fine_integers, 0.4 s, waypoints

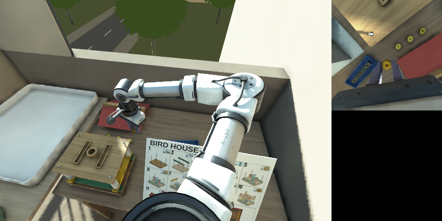R 649 183 154, 1 0 -100, 48 88 1, 25. Base. Camera 249 7 717, 68 6 -73, 9 -100 0
64901,18252,15440,7710,30379,97,2453,0,0,0

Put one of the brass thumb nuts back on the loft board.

61342,19489,18903,-4351,31075,51,1659,13,-3,1
